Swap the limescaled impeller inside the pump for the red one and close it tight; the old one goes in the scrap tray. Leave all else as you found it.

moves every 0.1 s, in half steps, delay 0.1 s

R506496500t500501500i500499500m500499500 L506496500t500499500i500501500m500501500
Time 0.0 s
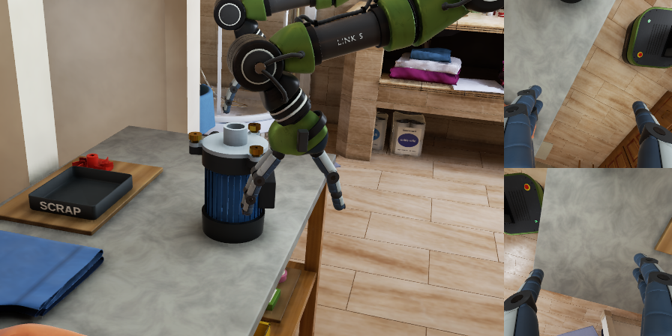C522 R511601588500600500401500489126t500425646i512574647m488574647e575516588 L524601456500600500599500511126t500575645i512426647m488426647e586513468

R504504501499492504500t500509500i500491500m500491500 L501498499500510506500t500491500i500509500m500509500
R504516504500478511500t500512500i500488500m500488500 L494504492502524513500t500488500i500512500m500512500
R505524507501468517500t500511500i500489500m500489500 L488506489502538518500t500489500i500511500m500511500
R507522507501464517500t500510499i500490499m500490499 L487502488504544520500t500489500i500511500m500511500
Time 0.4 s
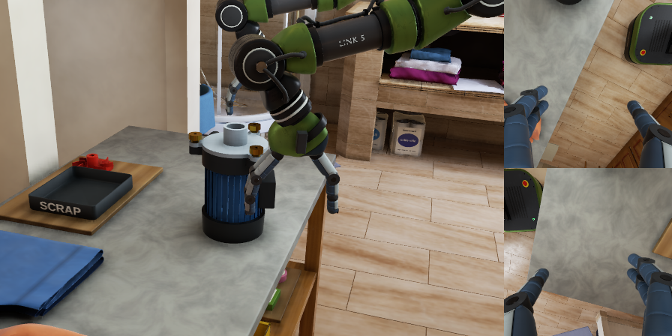C522 R511604589496600500402496480109t500436646i512562647m488562647e579520588 L523602455495600501600505500109t500564646i512438647m488438647e589516468

R509516505499466516500t500511500i500489500m500489500 L487498491502546518500t500489500i500511500m500511500
R510512507501466514500t500511500i500489500m500489500 L487494493501544517500t500489500i500511500m500511500
R512508505501466514500t500512500i500488500m500488500 L487492496502544515500t500489500i500511500m500511500
R513504507502466513500t500511500i500489500m500489500 L487488499501546514500t500489500i500511500m500511500
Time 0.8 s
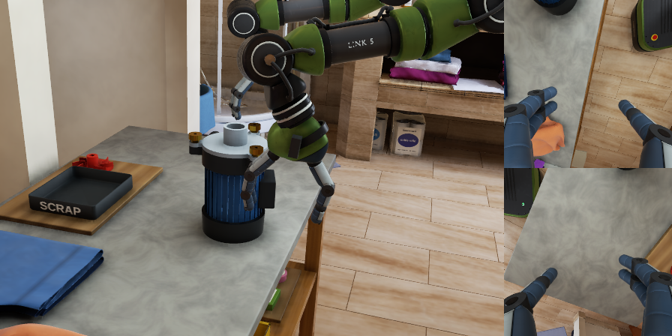C522 R512606590487599498409487461083t500449646i512549647m488549647e587527588 L520602453486599505596515475083t500551646i512450647m488450647e594521469

R516500506500466511500t500511500i500489500m500489500 L489484503501548514500t500500499i500500499m500500499
R519496506502466510500t500511500i500488500m500488500 L489478506499552513500t500488499i500509500m500509500
R524490506502464510500t500512500i500488500m500488500 L491472510499556513500t500496500i500504500m500504500
R530484509502460510500t500512500i500489500m500489500 L491466513499564513500t500495500i500505500m500505500
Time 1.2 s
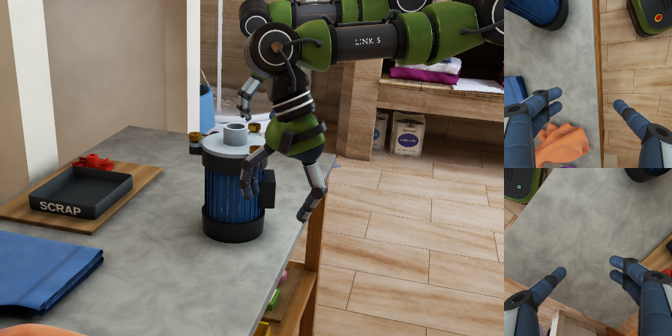C522 R514606591482598495420482443055t500463646i512535647m488535647e596534588 L517599454481598511583522448066t500541645i512458647m488458647e598526471

R543474512502452510500t500512497i500491498m500491498 L494460521499574510500t500489499i500509499m500509499
R559460516505444510500t500503500i500497500m500497500 L496450531499582510500t500499500i500501500m500501500
R582442521507434507500t500512497i500490498m500490498 L499444543498590509500t500502500
R600424524510428504500t500522492i500482495m500482495 L505440551493596507500
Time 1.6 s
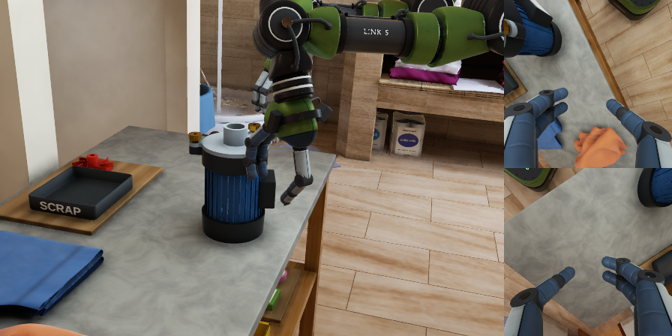C522 R522600593479597491442480421037t500473645i512527646m488527646e611542588 L516591459482596519550526417059t500538645i512462647m488462647e603530473

R614412529511428500500t500498501i500501501m500501501 L511440559492600506500
R623406532513430495500i500507502m500507502 L517442567490602505500
R625404536515432489500 L520448573490602502500
R625406539518432484500 L525454580487600502500
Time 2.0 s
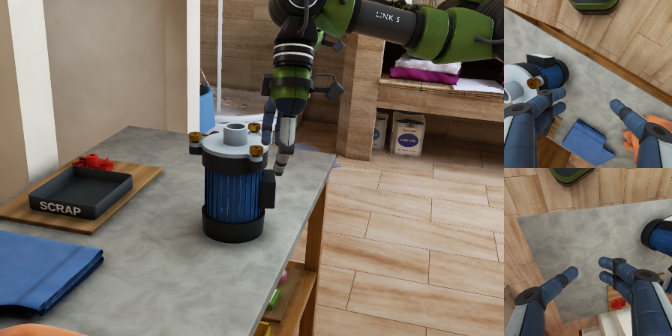C522 R542585598484598490478486403036t500473645i512526646m488526646e631548590 L518582470492597522495522403063t500541645i512460647m488460647e609535478

R616414542520436481500 L529462584487600502500
R602426542520440478500 L532470589486600503500
R574446535518454481500 L538478595486600503500
R542470522 L542486599485600505500
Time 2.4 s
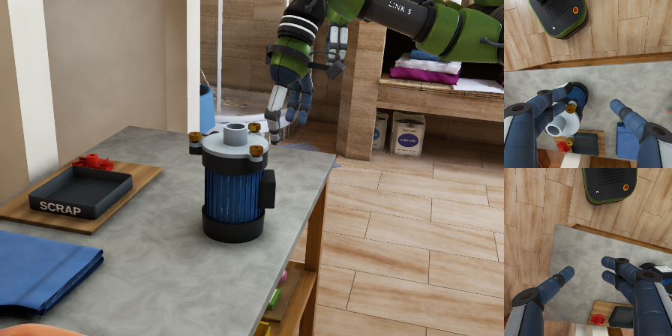C522 R560572604497600497512498401039t500472646i512527647m488527647e643549590 L523576484502599516441514420063t500541645i512460647m488460647e616539484

L547496606483600506500
L550506608483600509500
R501500499501500499500 L554512607485594511500
L555516597488584510500
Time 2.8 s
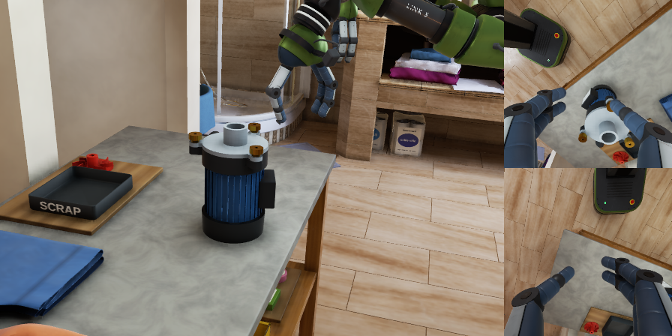C522 R562571606500600500517500401039t500472646i512527647m488527647e644549590 L531577502503600504407505464063t500541645i512460647m488460647e627543488

L544514573493562507500
hold
L511502515500514503500
R501498499
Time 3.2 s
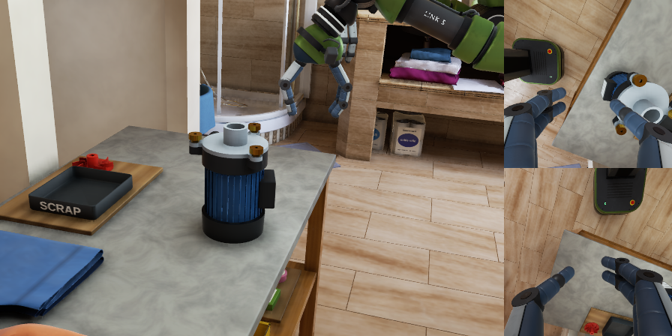C522 R562571606500600500517500401039t500472646i512527647m488527647e644549590 L536578511500600499400500491063t500541645i512460647m488460647e633545488

hold
hold
hold
hold
R506498500 L506498500
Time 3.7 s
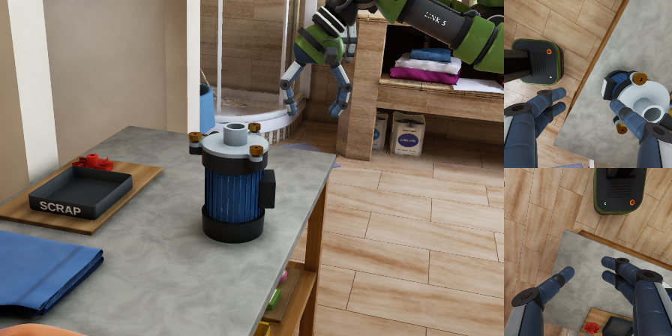C522 R562571606500600500517500401039t500472646i512527647m488527647e644549590 L536578511500600500400500491063t500541645i512460647m488460647e634545488

L507498498
R504498498
R504498498
hold
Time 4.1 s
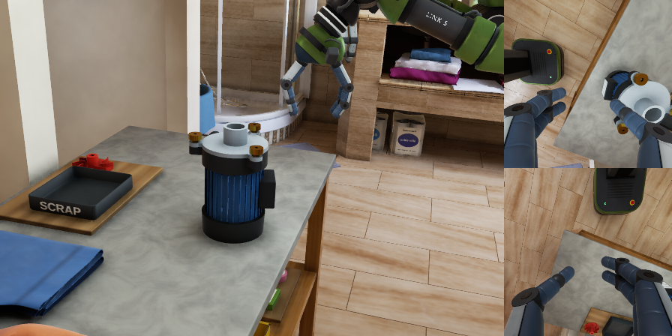C522 R562571606500600500517500401039t500472646i512527647m488527647e644549590 L537578511500600500400500491063t500541645i512460647m488460647e634546488

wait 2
B501500501
B506502507
B515505518
B526510531
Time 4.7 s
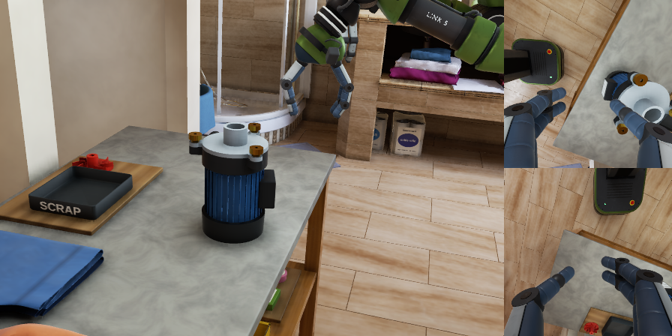C522 R560571604500600500518500402039t500472646i512527647m488527647e640549588 L536578509500600500401500490063t500541645i512460647m488460647e633546486

L494504492501500499500 B536514543
B544517552
B550519559
B553520563
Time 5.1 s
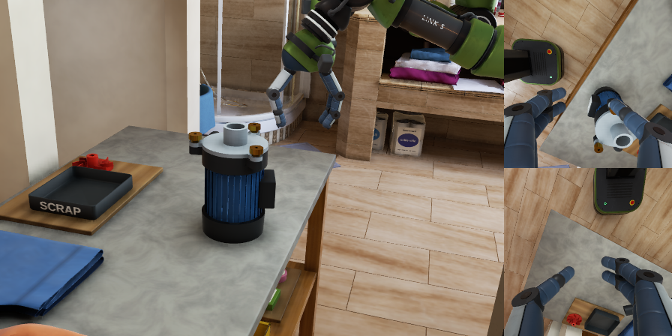C522 R538571581500600500530500405039t500472646i512527647m488527647e617549574 L526578483500600500403500477063t500541645i512460647m488460647e624545472

L503498500 B554521564
B552521563
B549520559
B543517552
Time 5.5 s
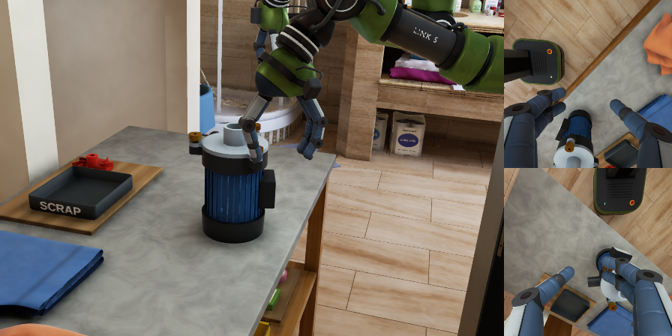C522 R511571543501600500547500412039t500472646i512527647m488527647e592549552 L517579445501600500408501460063t500541645i512460647m488460647e617546453

B536513543
B527509532
B517506520
hold
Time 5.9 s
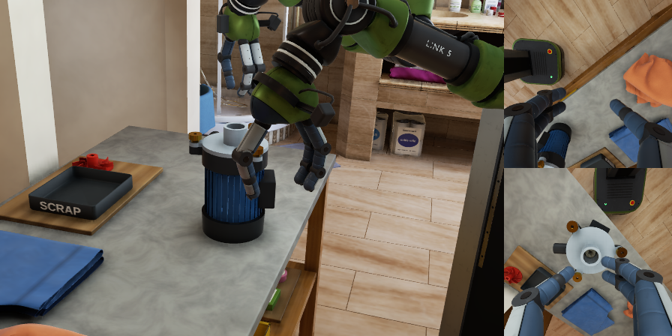C522 R499571517501600501557500418039t500472646i512527647m488527647e580549538 L516579420500600501414501450063t500541645i512460647m488460647e614546442

hold
hold
hold
hold
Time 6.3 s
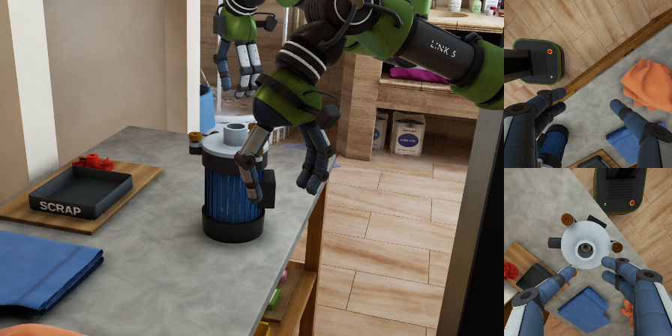C522 R499571517500600500558500418039t500472646i512527647m488527647e579549538 L517578421500600500414500449063t500541645i512460647m488460647e614546442

L497502494
hold
hold
hold
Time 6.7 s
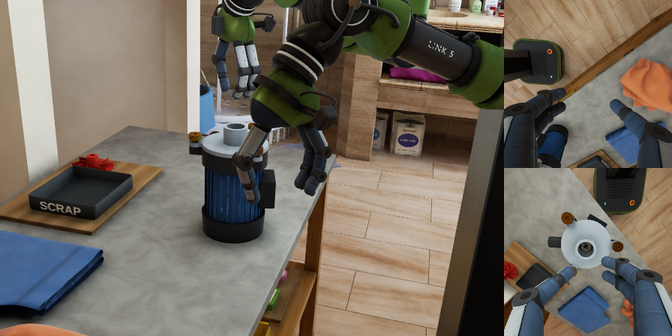C522 R498571516501600500558500418039t500472646i512527647m488527647e579549538 L516579420501600500414501449063t500541645i512460647m488460647e614545442

R483516504500512500500
R456538503500524500500
R424562503500538500500
R408574503499544501500
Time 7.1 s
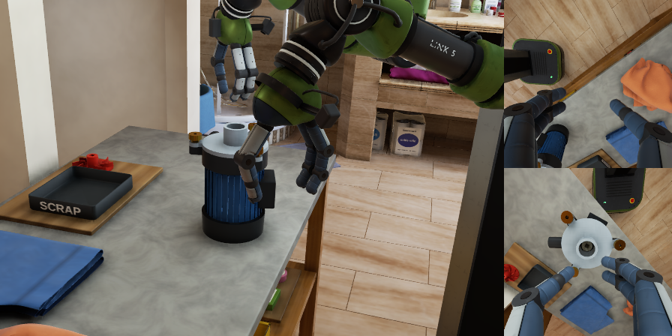C522 R494575517501600500551500414039t500472646i512527647m488527647e574549536 L517578420500600500414500449063t500541645i512460647m488460647e614545442

R421580503500540503500
R446574502500528503500
R476552502 L504498501
R493524502
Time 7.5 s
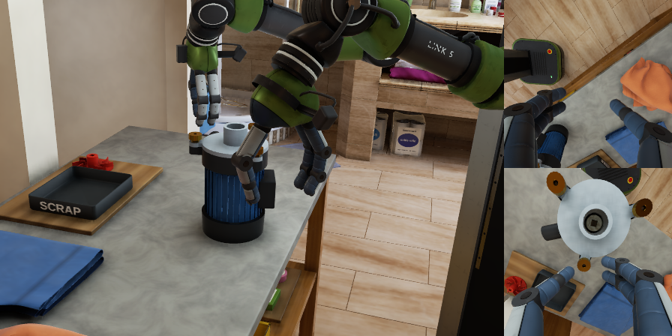C522 R481588517500600500532500405039t500472646i512527647m488527647e566548533 L516579420501600500414501449063t500541645i512460647m488460647e614546442

R501506501499502501500
hold
hold
hold
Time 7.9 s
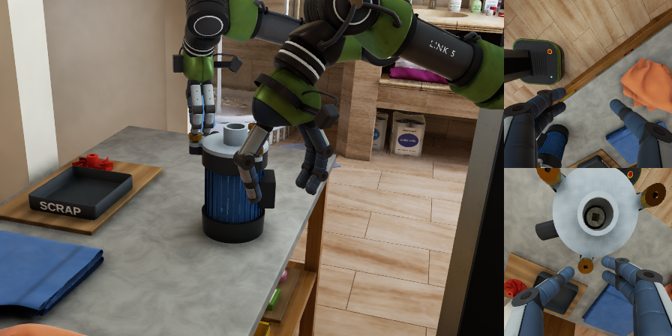C522 R481590517500600500530500405039t500472646i512527647m488527647e566548533 L517578420500600500414500449063t500541645i512460647m488460647e614545442

hold
hold
R503498500
hold
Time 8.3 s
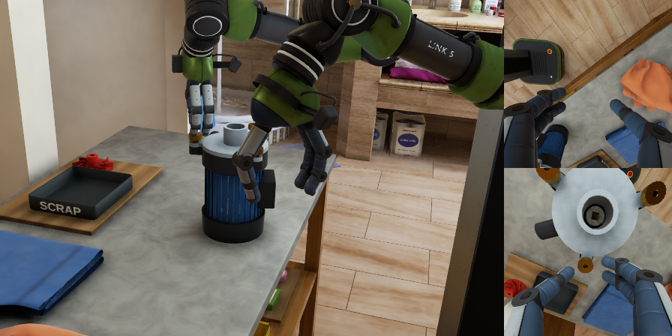C522 R481590517500600500530500405039t500472646i512527647m488527647e566548533 L516578420500600500414500449063t500541645i512460647m488460647e614546442

R501498499
hold
hold
hold
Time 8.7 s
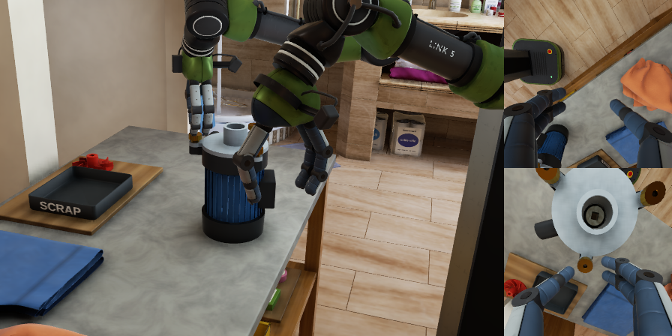C522 R480590517500600500530500405039t500472646i512527647m488527647e565548533 L516578420500600500414500449063t500541645i512460647m488460647e614545442

R503512497
R504522496501500499500
R505524491
R502516489
R495506485
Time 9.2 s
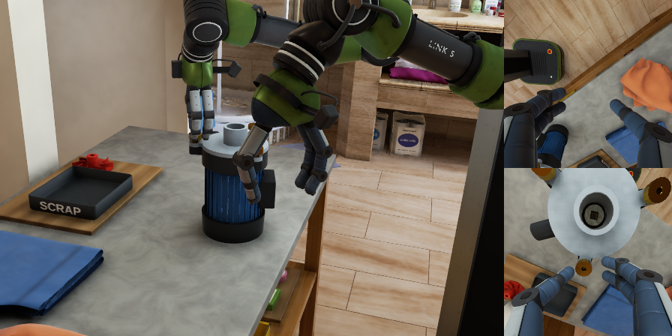C522 R481593516501600500530500405039t500472646i512527647m488527647e565548532 L516578420500600500414500449063t500541645i512460647m488460647e614545442

R488502484
R485500478
R487498472
R497498468t500504499
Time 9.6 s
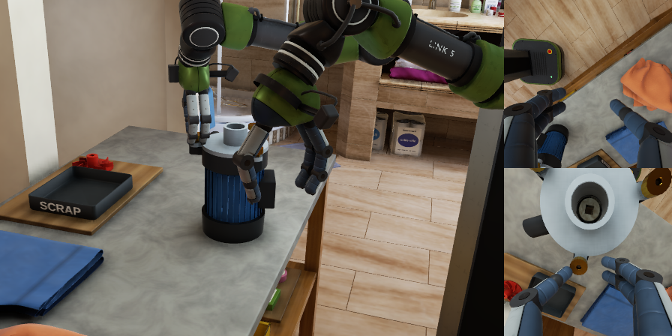C522 R479594514501600500530500405043t500468646i512527647m488527647e562547531 L516578420500600500414500449063t500541645i512460647m488460647e614545442

R507498466t500505499
R517498470t500506499
R527498476t500507499
R535498486t500507499
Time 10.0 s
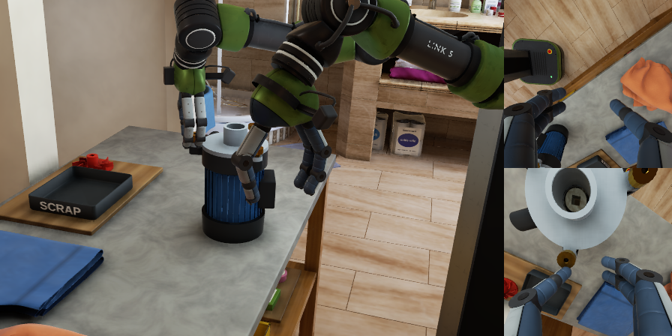C522 R478593508500600500531500405042t500469646i512527647m488527647e562547529 L516579420501600500414501449063t500541645i512460647m488460647e614546442

R542500495t500506499
R541500508500502500500
R535498516t500499500
R524498522t500497500
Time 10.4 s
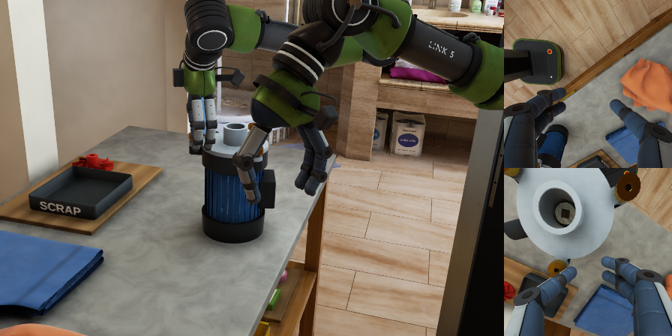C522 R484594508500600500531500405035t500475645i512527647m488527647e566548531 L517578420500600500414500449063t500541645i512460647m488460647e614546442

R515500525t500496501
R506500529t500495501
R496500531t500493502
R487500532t500492502
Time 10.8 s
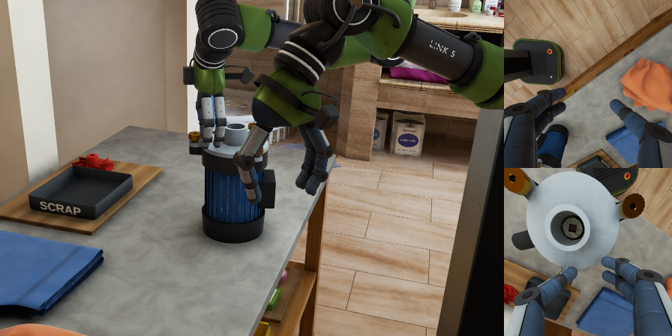C522 R487593511500600500530500405034t500476644i512527647m488527647e569548533 L516578420500600500414500449063t500541645i512460647m488460647e614545442

R478500526t500491502
R470500518t500491502
R465500509t500492501
R466500496
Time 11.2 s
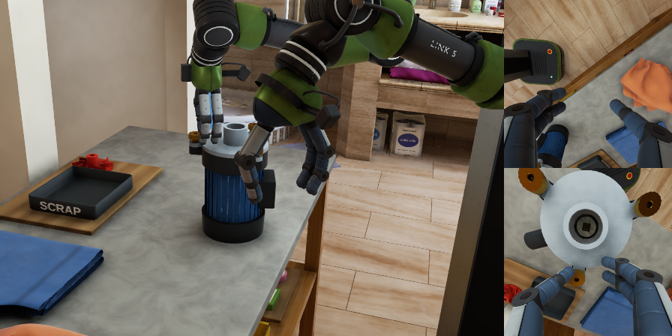C522 R484593515500600500530500405042t500468646i512527647m488527647e567548533 L517578420500600500414500449063t500541645i512460647m488460647e614545442

R472498486t500500499
R482498478t500504499
R490496475t500505499
R499496472
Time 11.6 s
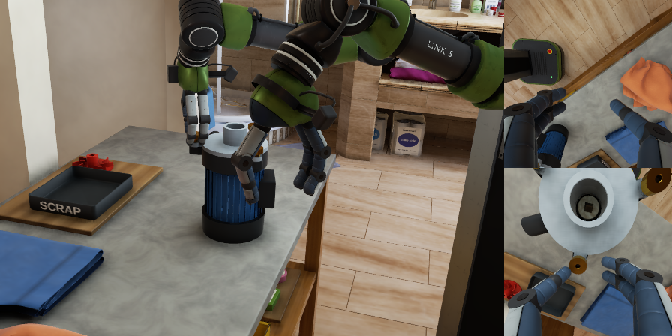C522 R478594513500600500530500405043t500467646i512527647m488527647e562547531 L516578420500600500414501449063t500541645i512460647m488460647e614546442

R507498471t500505500
R516500471
R526500475t500507499
R535500483t500508499
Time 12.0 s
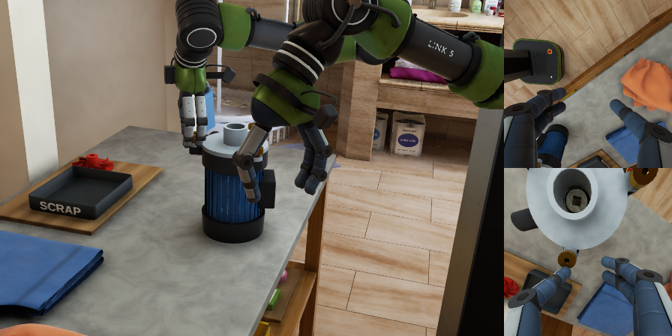C522 R478593509499600500531501405043t500467646i512527647m488527647e562547529 L516578420501600500414500449063t500541645i512460647m488460647e614545442

R542500493t500507499
R544500508
R537498515
R525498523t500498500
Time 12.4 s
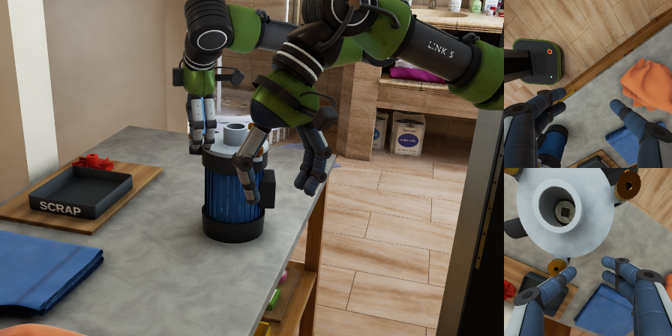C522 R484593507500600500531501405035t500475645i512527647m488527647e566548531 L516578420500600500414500449063t500541645i512460647m488460647e614546442

R514500526t500497501
R504502528t500495501
R496500529
R487500529t500493501
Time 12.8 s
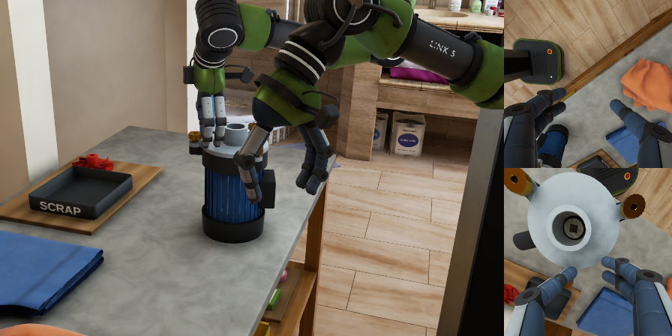C522 R487593511500600500530500405034t500476645i512527647m488527647e569548533 L516578420500600500414500449063t500541645i512460647m488460647e614545442

R478498526t500491501
R470500518t500490502
R466502510t500490502
R475502504
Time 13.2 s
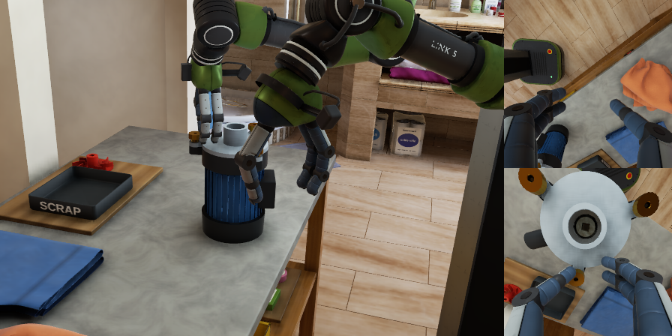C522 R484593515500600500530500405040t500471645i512527647m488527647e567548533 L517578420500600500414500449063t500541645i512460647m488460647e614545442

hold
Rt500501500
Rt500504499
Rt500505499
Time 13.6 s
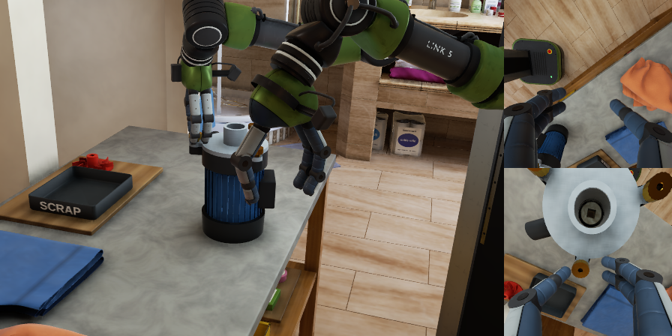C522 R480593515500600500530500405044t500467646i512527647m488527647e565548532 L516579420501600500414501449063t500541645i512460647m488460647e614546442

hold
hold
R493500493t500503500
R485500486
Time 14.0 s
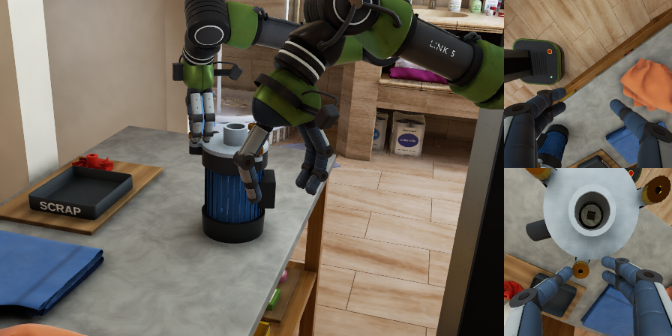C522 R481593516500600500530500405041t500470646i512527647m488527647e565548532 L516578420500600500414500449063t500541645i512460647m488460647e614545442

R483498477t500503500
R489498471
R497498468
R507498469t500505499
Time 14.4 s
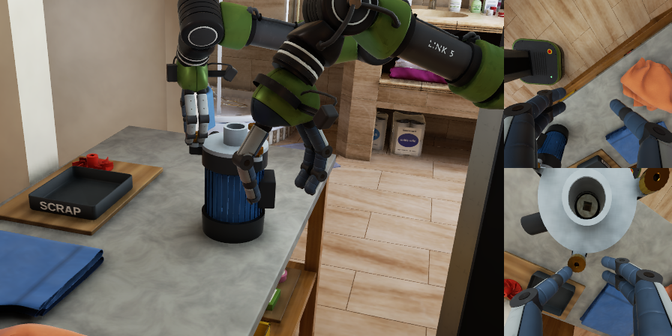C522 R478593513500600500530500405042t500468646i512527647m488527647e562547530 L516578420500600500414500449063t500541645i512460647m488460647e614545442

R517498470t500506499
R526500475t500507499
R536500484t500508499
R542502495t500506499
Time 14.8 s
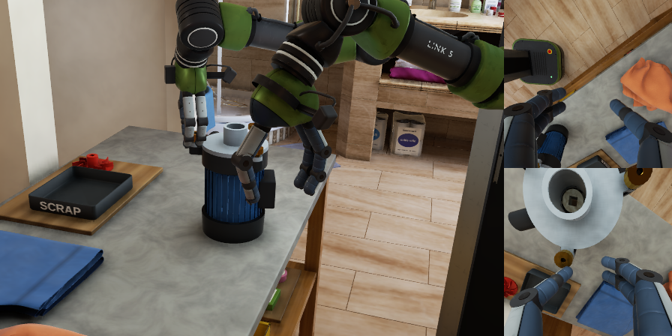C522 R479593507499600500531501405039t500471646i512527647m488527647e563547529 L516579420501600500414501449063t500541645i512460647m488460647e614546442

R543500507t500503499
R533498514t500499500
R522498520t500496500
R515500525t500496501
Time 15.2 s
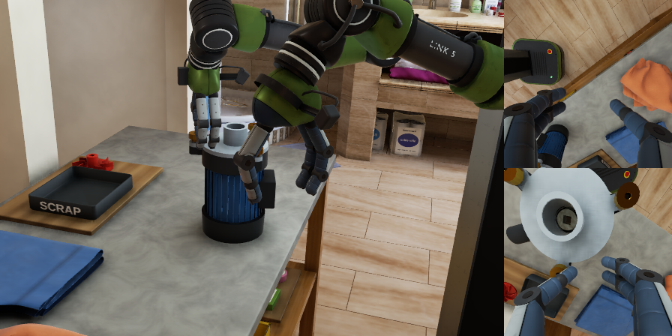C522 R485593508500600500530500405035t500476645i512527647m488527647e567548532 L517578420500600500414500449063t500541645i512460647m488460647e614546442

R506500529t500495501
R497500530t500494501
R489498530
R478500526t500492502
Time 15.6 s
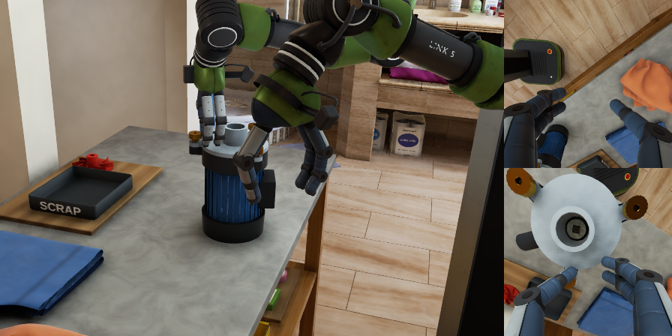C522 R486593512500600500530500405034t500476644i512527647m488527647e569548533 L516578420500600500414500449063t500541645i512460647m488460647e614545442

R470500518t500491502
R466502507
R467500494t500495501
R472498486t500499500
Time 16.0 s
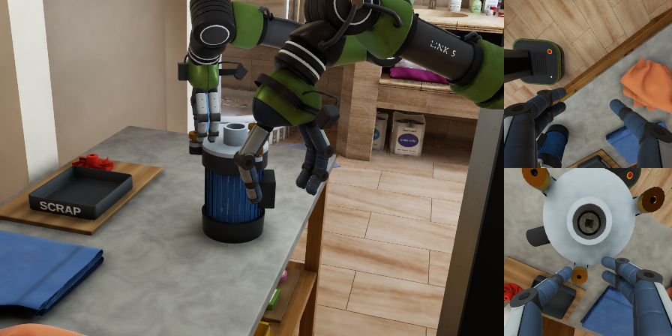C522 R482593515500600500530500405043t500467646i512527647m488527647e565548532 L516578420500600500414500449063t500541645i512460647m488460647e614545442

R481498480t500503499
R490496475t500504499
R499498472t500505499
R509498470t500505499
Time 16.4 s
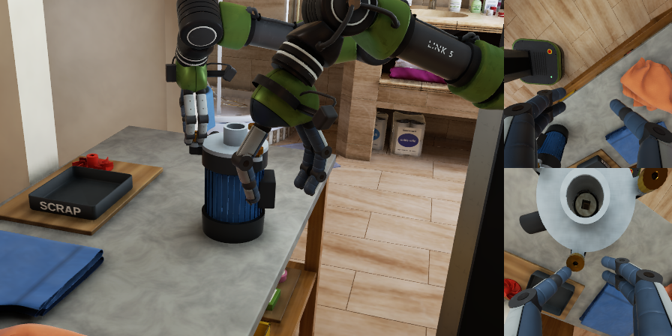C522 R478593512500600500530500405043t500467646i512527647m488527647e562547530 L516578420500600500414500449063t500541645i512460647m488460647e614546442

R516498471t500506499
R526500475t500507499
R535500483t500508499
R542502493
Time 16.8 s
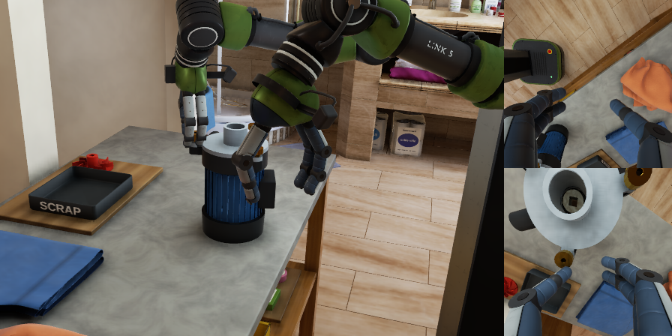C522 R479593508499600500531501405042t500469645i512527647m488527647e563547529 L516579420501600500414501449063t500541645i512460647m488460647e614546442

R544500508t500505500
R537500515
R524498522t500497501
R514500526
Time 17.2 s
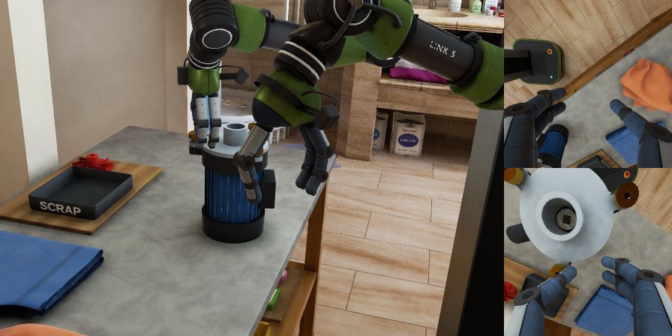C522 R485593508500600500531500405035t500476645i512527647m488527647e567548532 L517578420500600500414500449063t500541645i512460647m488460647e614546442

R504500528t500496500
R497498530t500495500
R489498530t500493501
R478498526
